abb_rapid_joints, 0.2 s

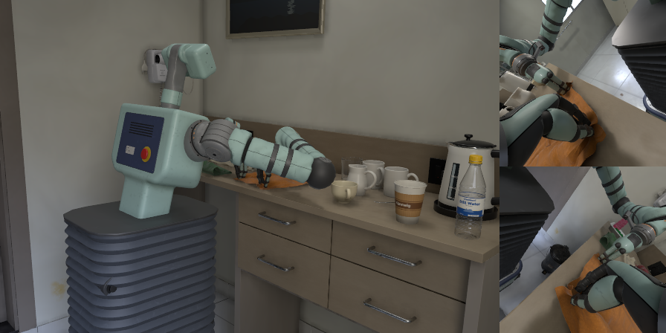R joints 60 61 -40 123 115 -81 -1, 421 -108 853, 1 0 -100, 0 100 0, 0, tips 14 34 105, 18 46 105, 4 42 106. L joints 74 53 -53 113 118 -78 -8, 439 48 853, 0 0 -100, 17 99 0, 0, tips 14 -37 105, 17 -49 105, 3 -41 106. Torso joints 150. Base. Camera -782 -1291 1259, 68 71 -20, 73 -69 2
T_ROB_R: MoveAbsJ [59.6,61.0,-40.0,123.2,115.3,-81.3,-0.8], vmax, fine, tool0;
T_ROB_R: g_MoveTo 0.0;
T_ROB_R: Set_thumb [13.6,33.9,104.7];
T_ROB_R: Set_index [18.3,45.8,105.2];
T_ROB_R: Set_middle [3.8,42.3,105.8];
T_ROB_L: MoveAbsJ [73.6,52.7,-53.3,113.1,118.4,-78.3,-8.2], vmax, fine, tool0;
T_ROB_L: g_MoveTo 0.0;
T_ROB_L: Set_thumb [14.3,-37.2,104.8];
T_ROB_L: Set_index [17.3,-48.9,104.5];
T_ROB_L: Set_middle [3.5,-41.5,105.6];
Set_torso [150.5];
Set_base [0.0,0.0,0.0];

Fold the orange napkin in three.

T_ROB_R: MoveAbsJ [59.6,60.7,-40.3,123.1,115.0,-81.3,-0.6], vmax, fine, tool0;
T_ROB_R: Set_thumb [13.7,45.2,100.4];
T_ROB_R: Set_index [17.6,39.5,102.8];
T_ROB_R: Set_middle [4.1,38.0,103.4];
T_ROB_L: MoveAbsJ [73.6,52.2,-53.5,112.8,118.1,-78.2,-8.2], vmax, fine, tool0;
T_ROB_L: Set_thumb [13.9,-48.0,100.8];
T_ROB_L: Set_index [17.1,-45.7,103.1];
T_ROB_L: Set_middle [4.0,-36.7,103.5];
Set_base [0.0,-0.1,0.0];
